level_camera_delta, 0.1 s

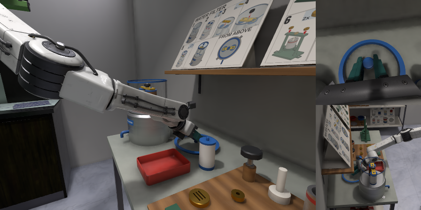R 155 279 613, 64 64 41, 54 0 -84, 29. Camera 321, -1 22 98, 100 3 0

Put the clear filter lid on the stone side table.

R500506500500500500472
